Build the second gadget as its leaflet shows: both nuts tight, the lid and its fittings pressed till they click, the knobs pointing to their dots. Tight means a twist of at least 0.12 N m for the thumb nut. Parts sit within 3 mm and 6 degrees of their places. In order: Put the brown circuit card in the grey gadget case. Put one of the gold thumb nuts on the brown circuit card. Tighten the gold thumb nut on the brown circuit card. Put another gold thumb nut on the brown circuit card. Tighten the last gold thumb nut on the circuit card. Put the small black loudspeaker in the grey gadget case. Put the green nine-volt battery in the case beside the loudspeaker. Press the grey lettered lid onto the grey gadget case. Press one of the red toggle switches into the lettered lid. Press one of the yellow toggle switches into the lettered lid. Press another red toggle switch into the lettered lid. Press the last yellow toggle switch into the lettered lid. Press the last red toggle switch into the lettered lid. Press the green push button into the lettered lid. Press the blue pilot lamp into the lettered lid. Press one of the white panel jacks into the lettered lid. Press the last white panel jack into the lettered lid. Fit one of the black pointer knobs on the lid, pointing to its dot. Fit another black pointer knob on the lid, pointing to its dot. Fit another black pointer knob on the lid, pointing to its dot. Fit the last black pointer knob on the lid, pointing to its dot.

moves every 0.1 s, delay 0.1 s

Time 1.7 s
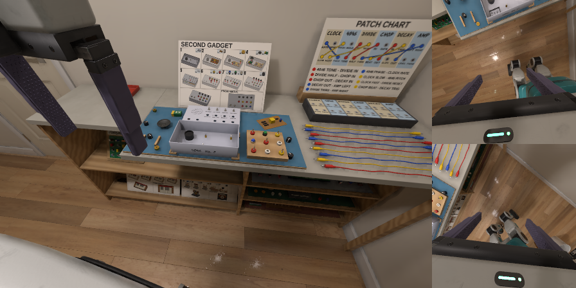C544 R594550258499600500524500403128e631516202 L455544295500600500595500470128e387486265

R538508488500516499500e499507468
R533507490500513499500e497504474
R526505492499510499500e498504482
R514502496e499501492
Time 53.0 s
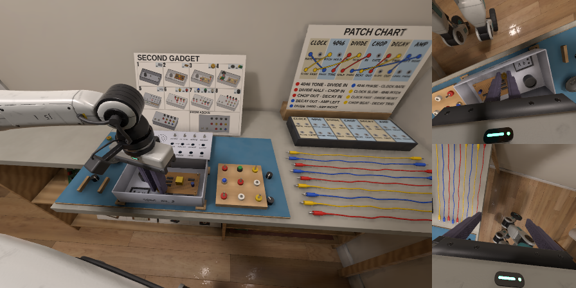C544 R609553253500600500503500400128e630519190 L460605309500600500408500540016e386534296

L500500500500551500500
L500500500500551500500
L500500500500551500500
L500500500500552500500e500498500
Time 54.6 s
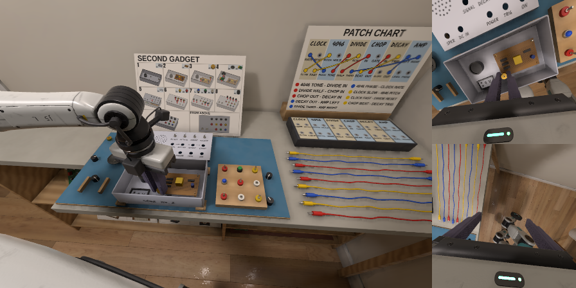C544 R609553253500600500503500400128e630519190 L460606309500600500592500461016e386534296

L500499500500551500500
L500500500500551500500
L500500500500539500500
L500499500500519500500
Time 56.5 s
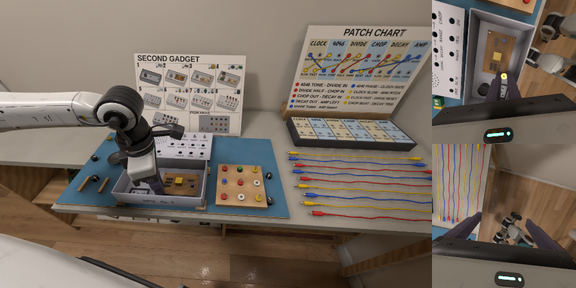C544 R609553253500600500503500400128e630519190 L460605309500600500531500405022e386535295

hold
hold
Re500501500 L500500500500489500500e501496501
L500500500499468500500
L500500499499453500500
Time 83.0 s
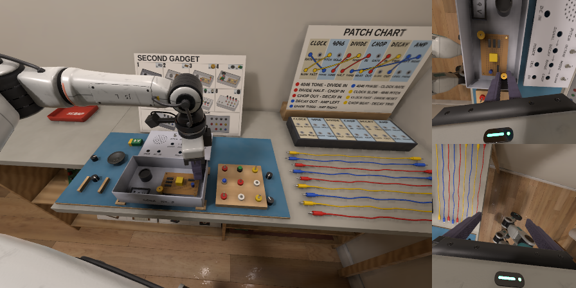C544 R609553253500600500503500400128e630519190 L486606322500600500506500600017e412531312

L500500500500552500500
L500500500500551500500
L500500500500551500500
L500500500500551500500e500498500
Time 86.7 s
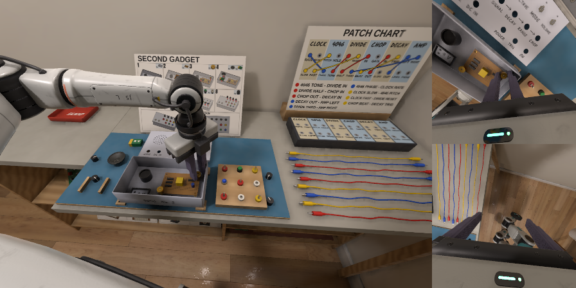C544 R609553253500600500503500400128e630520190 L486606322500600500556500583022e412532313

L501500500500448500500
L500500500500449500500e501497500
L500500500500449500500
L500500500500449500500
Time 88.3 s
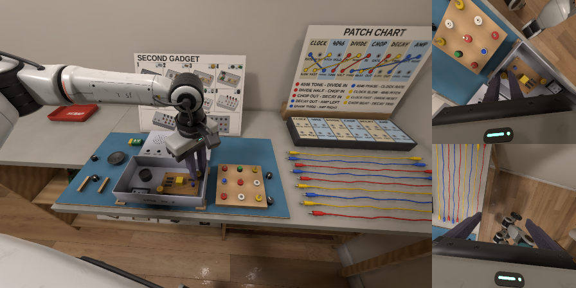C544 R609553253500600500503500400128e630520190 L486606322500600500443500418022e412530313

L500501500500452500500
L500500500500470500500
L500500499500490500500
hold
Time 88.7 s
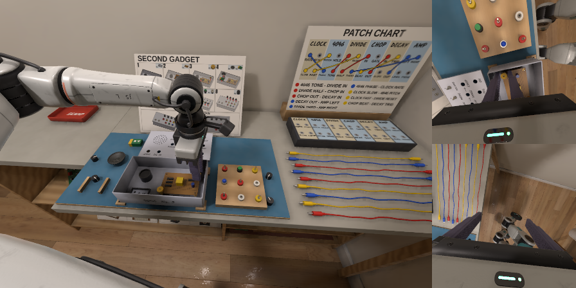C544 R609553253500600500503500400128e630520190 L486606322500600500486500401022e412531312

L500500500
L500500500500500500478
hold
hold
L500500500
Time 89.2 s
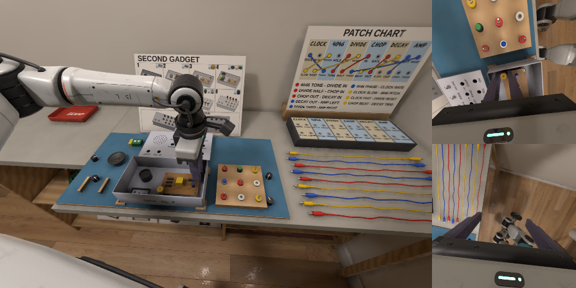C544 R609553253500600500503500400128e630520190 L486606322500600500486500401016e412531312

L500500500500504500500e502496500
L500500500500522500500
L500500500500541500500
L500500500500549500500
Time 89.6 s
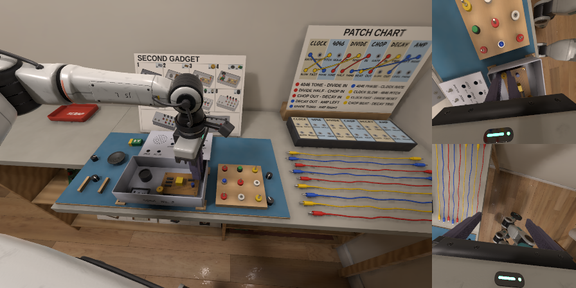C544 R609553253500600500503500400128e630519190 L486605322500600500472500404016e412529312

L500500500500551500500
L500500500500551500500
L500500500500551500500e501498500
L500500500500551500500
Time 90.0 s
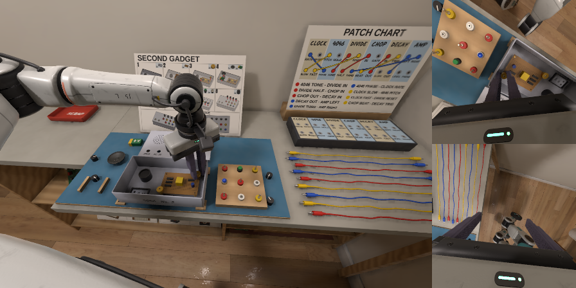C544 R609553253500600500503500400128e630519190 L486606322500600500413500451016e412531312

L500500500500551500500
L500500500500552500500
L500500500500552500500
L500500500500551500500e500499500
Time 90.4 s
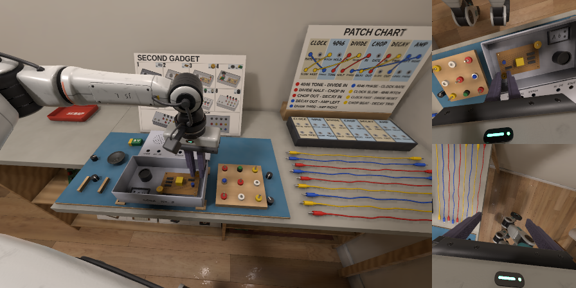C544 R609553253500600500503500400128e630519190 L486605322500600500404500527016e412531312

L500500500500551500500
L500500500500551500500
L500500500500551500500
L501500500500551500500
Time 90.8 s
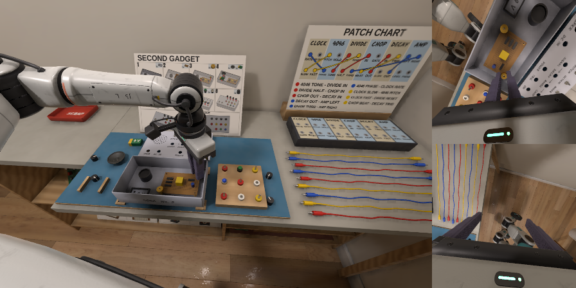C544 R609553253500600500503500400128e630519190 L486605322500600500459500591016e412531312

L501500500500551500500e499499500
L501500500500552500500
L500500500500552500500
L500500500500551500500
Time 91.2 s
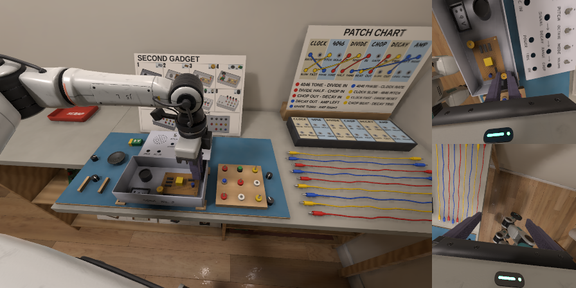C544 R609553253500600500503500400128e630519190 L486606322499600500535500594016e412532313

L500500500500551500500e501497500
L500500500500551500500
L500500500500551500500
L500500500500551500500
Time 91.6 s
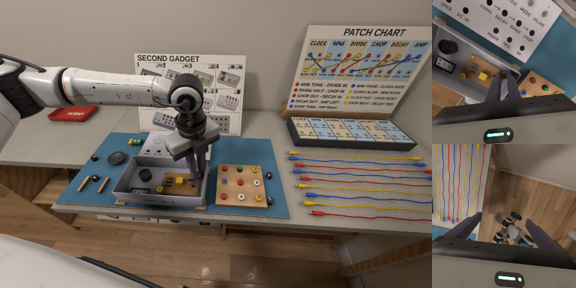C544 R609553253500600500503500400128e630519190 L486606322500600500591500542016e412532313

L500500500500551500500
L500499500500551500500
L500499500500551500500e501498500
L500500500500551500500
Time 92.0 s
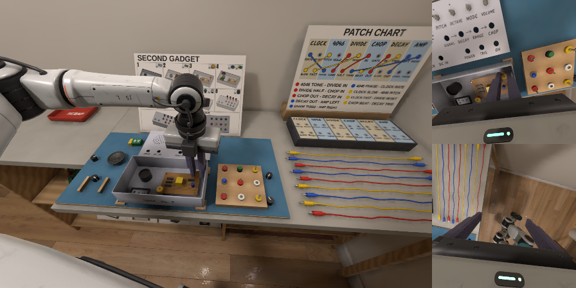C544 R609553253500600500503500400128e630519190 L486606322500600500597500475016e412532313

L500500500500552500500
L500499500500552500500
L500499500500547500500
L500500500500529500500
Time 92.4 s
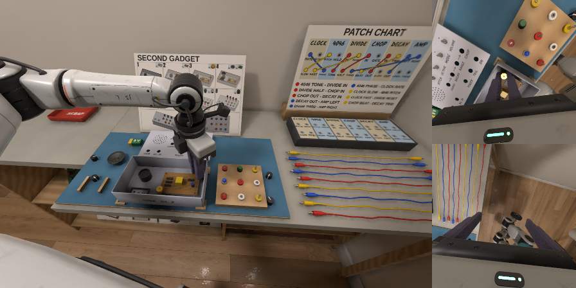C544 R609553253500600500503500400128e630519190 L486605322500600500543500410016e411533312

L500500500500510500500
hold
L500499500500500500500
L500499500500500500515
L500499500500500500506
hold
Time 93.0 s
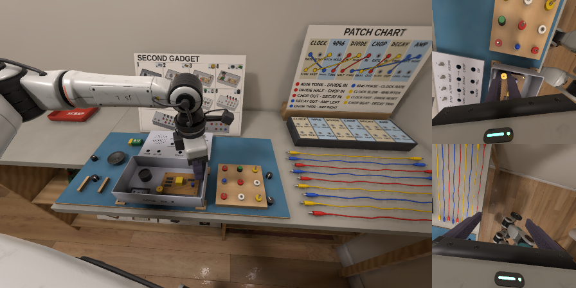C544 R609553253500600500503500400128e630519190 L486605322500600500527500404016e411533312

hold
hold
hold
L500501500500497500500
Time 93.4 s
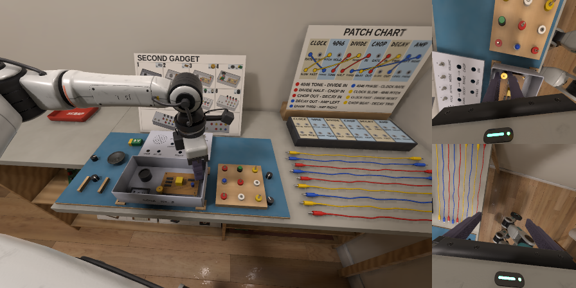C544 R609553253500600500503500400128e630519190 L486605322500600500527500404022e411533312

L500501500500478500500e500498500
L500500499500459500500
L500500499500451500500
L500500500499449500500e500499500
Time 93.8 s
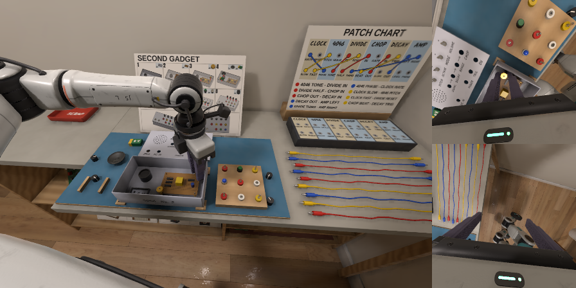C544 R609553253500600500503500400128e630519190 L486606322500600501563500423022e411532312

L500500500499449500500
L501500500500449500500
L501500500500449500500
L500500500500449500500e501496500
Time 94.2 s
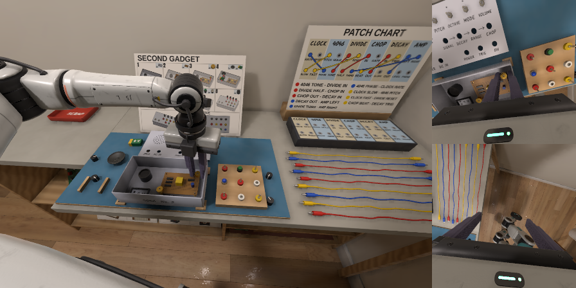C544 R609553253500600500503500400128e630519190 L486606322500600500599500490022e412532313

L499500500500448500500
L500500500500448500500
L500500500500449500500
L500500500500449500500
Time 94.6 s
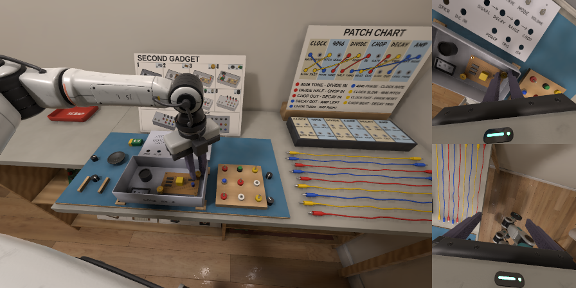C544 R609553253500600500503500400128e630519190 L486606322500600500571500570022e412532313

L500500500500449500500
L500500500500449500500e501496500
L500500500500449500500
L500499500500449500500
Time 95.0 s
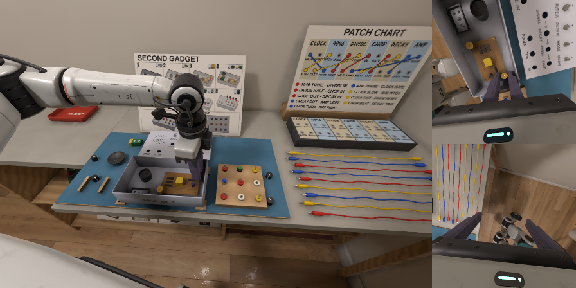C544 R609553253500600500503500400128e630519190 L486606322500600500501500600022e412531313

L500500500500449500500
L500500500500449500500
L500500500500449500500
L500500500500449500500e501497500
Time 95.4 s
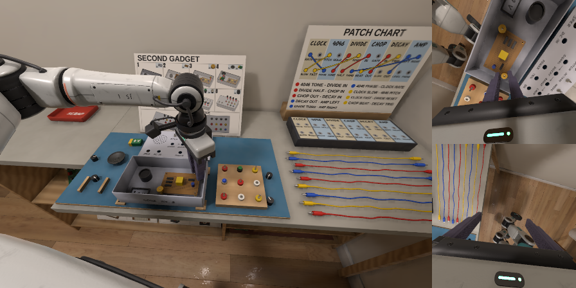C544 R609553253500600500503500400128e630519190 L486605322500600500430500572022e412532313

L500500500501449500500
L500500500501449500500
L500500500500449500500
L500500500500449500500e501497500
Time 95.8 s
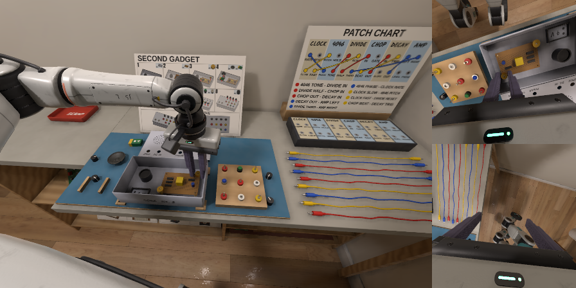C544 R609553253500600500503500400128e630520190 L486606322500600500400500502022e412531313

L500500500500449500500
L500500500500449500500
L500500500500448500500
L500500500500448500500
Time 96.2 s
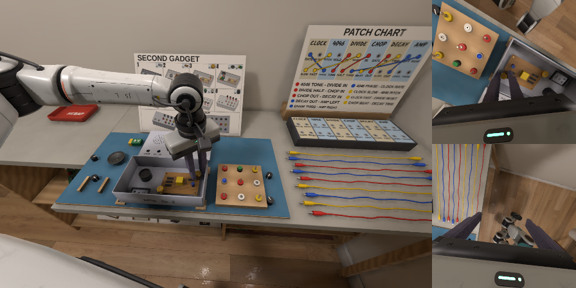C544 R609553253500600500503500400128e630519190 L486605322500600500422500438022e412530312

L500500500500449500500e501496500
L500500500500453500500
L500500500500471500500
L500500500500490500500
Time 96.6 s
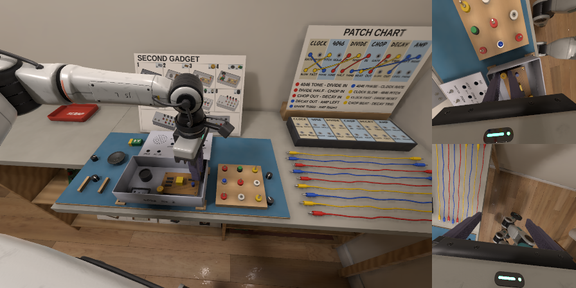C544 R609553253500600500503500400128e630519190 L486605322500600500484500401022e412529312

hold
hold
L500500500500500500478
hold
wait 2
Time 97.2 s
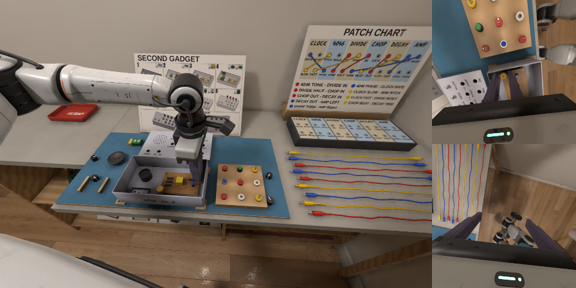C544 R609553253500600500503500400128e630519190 L486605322500600501486500401017e412529312

L500500500500504500500
L500500500500522500500
L500500500500541500500
L500500500500550500500
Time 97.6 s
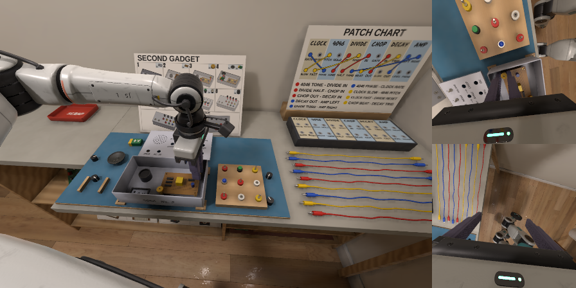C544 R609553253500600500503500400128e630519190 L486605322500600501471500404017e412530312

L500500500500551500500e501498500
L500500500500551500500
L500500500500551500500
L500500500500551500500
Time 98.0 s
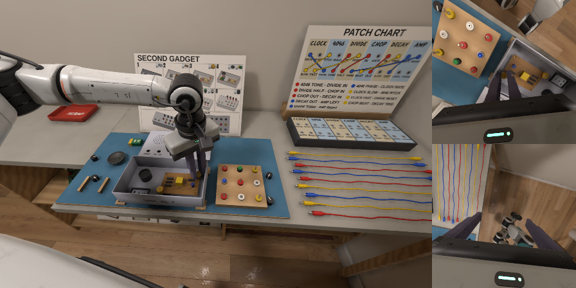C544 R609553253500600500503500400128e630519190 L486605322500600500408500460017e412530312

L500500500500551500500
L500500500500551500500
L500500500500551500500e500500500
L500500500500551500500
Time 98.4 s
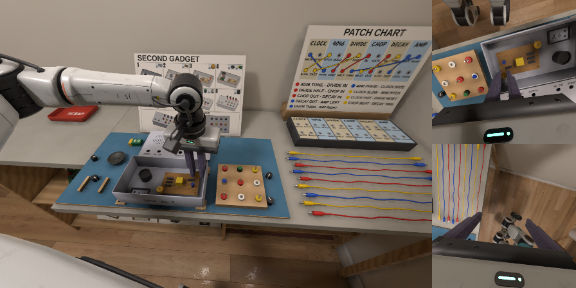C544 R609553253500600500503500400128e630519190 L486606322500600500407500536017e412531312

L500500500500552500500
L500500500500552500500
L500500500500551500500e501497500
L500500500500551500500
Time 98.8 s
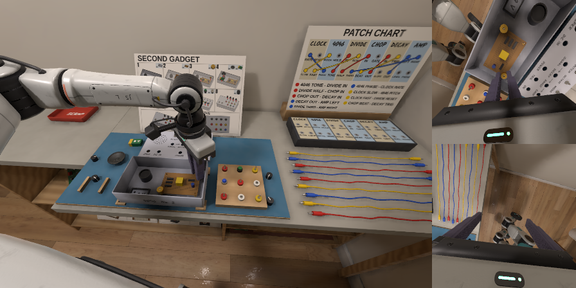C544 R609553253500600500503500400128e630520190 L486606322500600500459500591017e412531312

L500500500500551500500
L500500500500551500500
L500500500500551500500
L500500500500551500500
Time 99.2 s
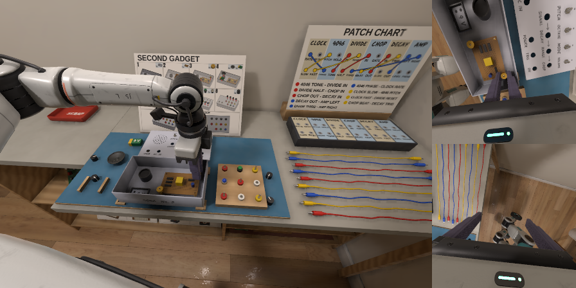C544 R609553253500600500503500400128e630519190 L486605322500600500535500594017e412532313

L500500500500551500500e500498500
L500500500500552500500
L500500500500552500500
L500500500500551500500
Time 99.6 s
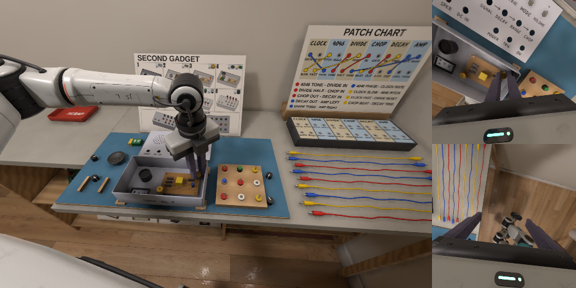C544 R609553253500600500503500400128e630519190 L486606322500600500587500550017e412532313

L500500500500551500500
L500500500500551500500e500498500
L500500500500551499500
L500500500500551499500
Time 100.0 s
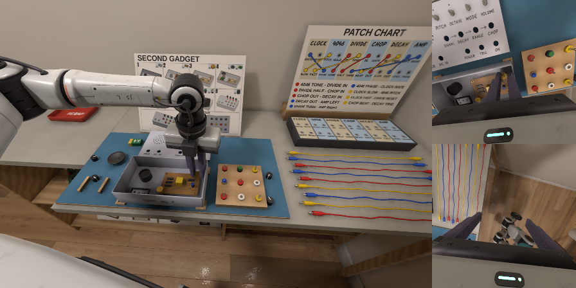C544 R609553253500600500503500400128e630520190 L486606322500600500594500465017e412532313

L500500500500551500500
L500500500500551500500
L500500500500548500500
L500500500500530500500e501496500
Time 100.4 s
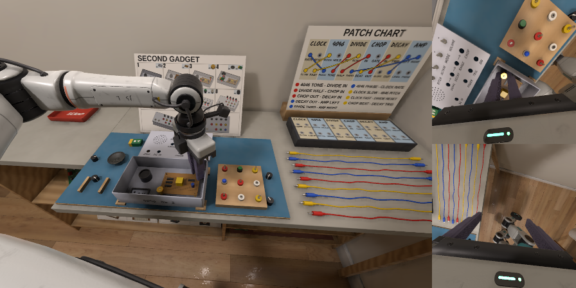C544 R609553253500600500503500400128e630520190 L486606322500600500543500410017e412533313

hold
hold
L500500500500500500500
L500500500500500500514
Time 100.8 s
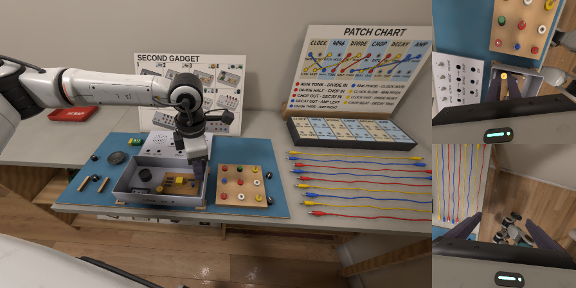C544 R609553253500600500503500400128e630519190 L486605322500600500526500404017e412532312

L500500500500500500505
hold
hold
L500500500500497500500
L500500500500479500500
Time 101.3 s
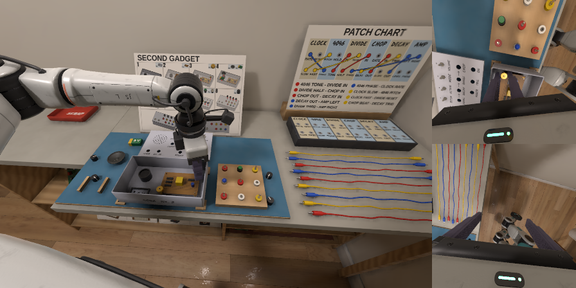C544 R609553253500600500503500400128e630519190 L486605322500600500528500404022e412532312

L500500500500459500500
L500500500500450500500
L500500500500449500500
L500500500500449500500
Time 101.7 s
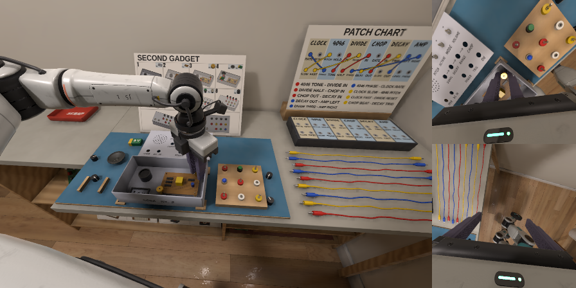C544 R609553253500600500503500400128e630519190 L486605322500600500583500444022e412532312

L500500500500449500500
L500500500500450500500e501495500
L500500500500450500500
L500499500500449500500
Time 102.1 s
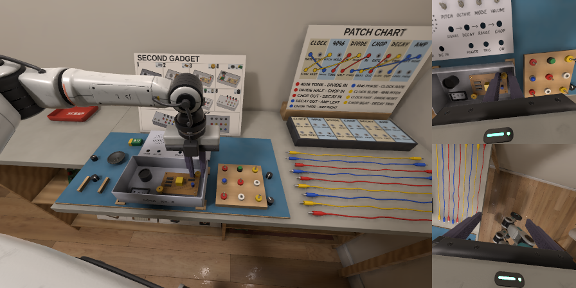C544 R609553253500600500503500400128e630519190 L486605322500600500598500518022e412531313

L500500500500449500500
L500500500500449500500
L500500500500449500500
L500500500500449500500
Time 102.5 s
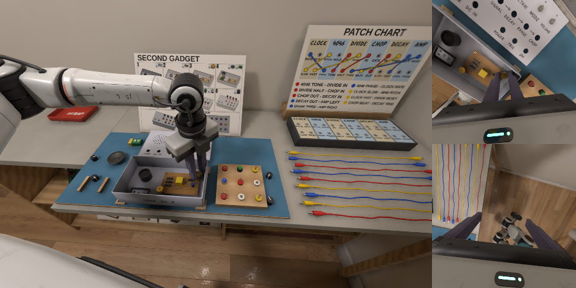C544 R609553253500600500503500400128e630519190 L486605322499600500557500582022e412532313

L500500500500449499500e498497499
L500500500500450499500
L500500500500450500500
L500500500500449500500
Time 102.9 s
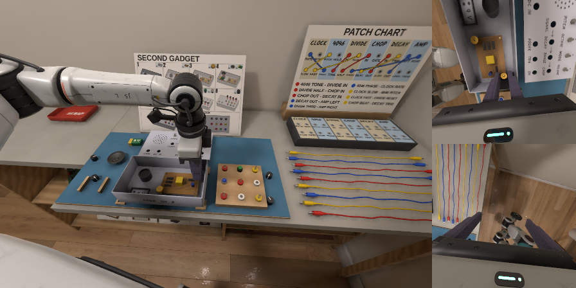C544 R609553253500600500503500400128e630519190 L486605322500600500484500599022e412531312

L500500500500449500500
L500500499500449500500e500498500
L500500500500449500500
L500500500500450500500
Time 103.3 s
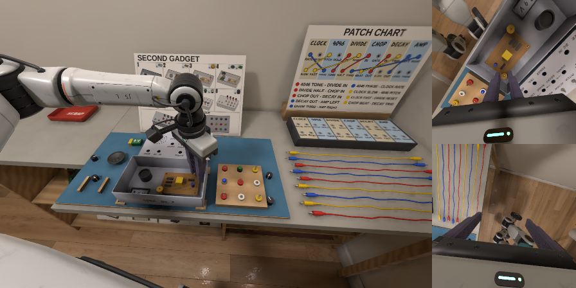C544 R609553253500600500503500400128e630519190 L486605322500600500419500559022e412531312

L500500500500449500500e501497500
L500500500500449500500
L500500500500453500500
L500500500500471500500
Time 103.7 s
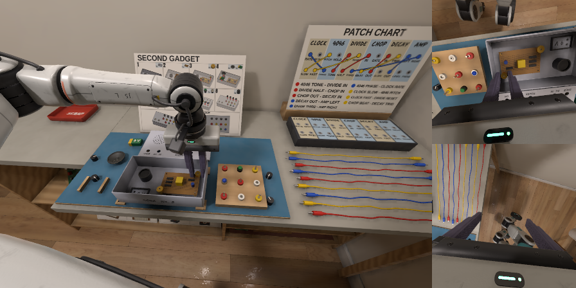C544 R609553253500600500503500400128e630519190 L486605322500600500400500496022e412530312

L500500500500490500500
hold
hold
L500500500500500500478
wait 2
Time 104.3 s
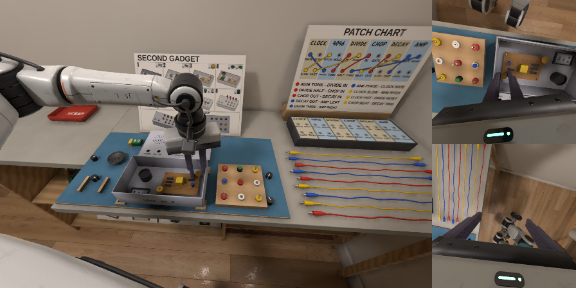C544 R609553253500600500503500400128e630519190 L486605322500600500402500478022e412530312

hold
hold
hold
L500500500500504500500
L500500500500522500500
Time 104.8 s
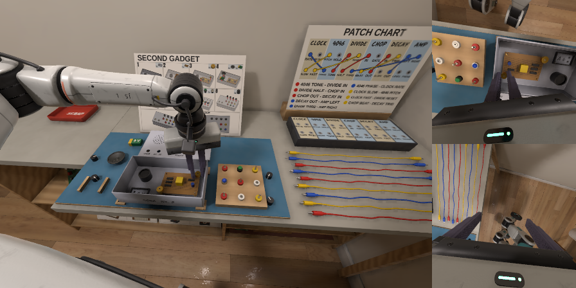C544 R609553253500600500503500400128e630519190 L486605322500600500402500479017e412530312

L500500500500541500500
L500500500500549500500e500500500
L500500500500550500500
L500500500500551500500
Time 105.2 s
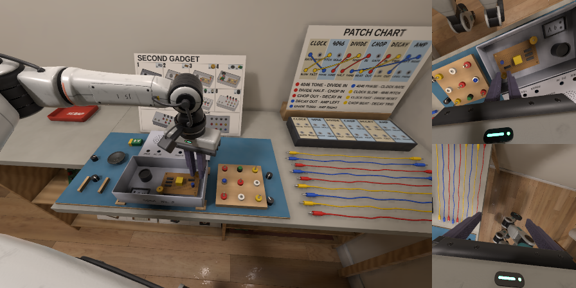C544 R609553253500600500503500400128e630519190 L486606322500600500412500547017e412531312

L500500500500551500500
L500500500500551500500e501497500
L500500500500550500500
L501500500500550500500
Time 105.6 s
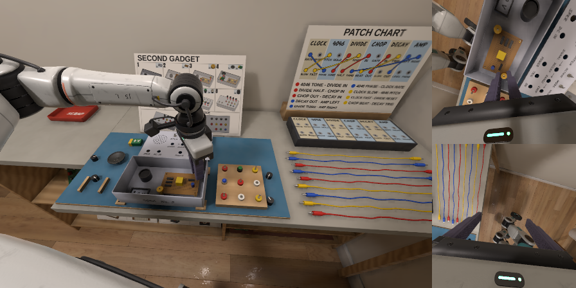C544 R609553253500600500503500400128e630519190 L486605322500600500461500592017e412531312

L500500500500551500500
L500500500500551500500
L500500500500551500500
L500500500500551500500e500498500
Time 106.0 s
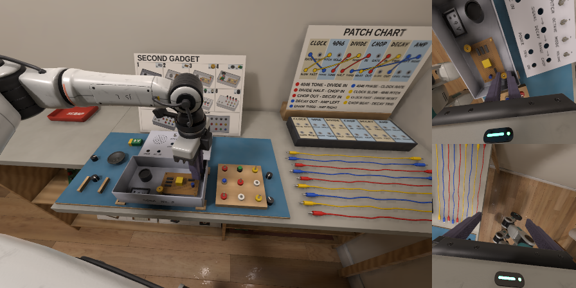C544 R609553253500600500503500400128e630519190 L486605322500600500536500593016e412532313

L500500500500551500500
L500500500500552500500
L500500500500552500500
L500500500500551500500
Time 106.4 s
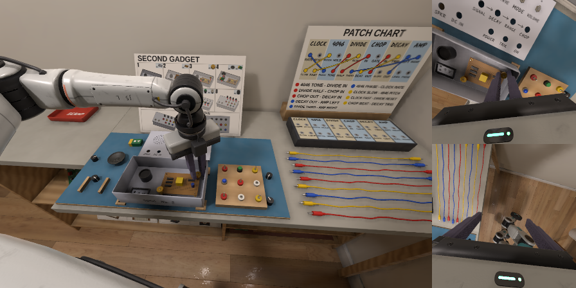C544 R609553253500600500503500400128e630520190 L486606322500600500595500532017e412532312

L500500500500551500500
L500500500500551500500e501497500
L500500500500551500500
L500500500500551500500
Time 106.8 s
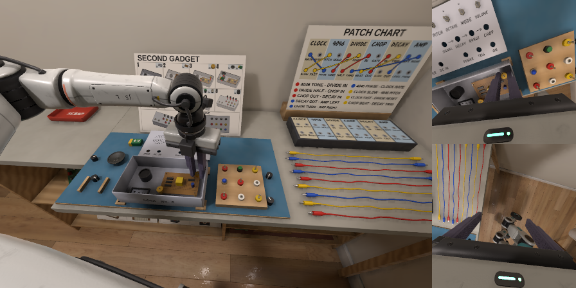C544 R609553253500600500503500400128e630519190 L486605322500600500594500465018e412532312

L500500500500551500500
L500500500500551500500
L500500500501548500500
L500500500501530500500
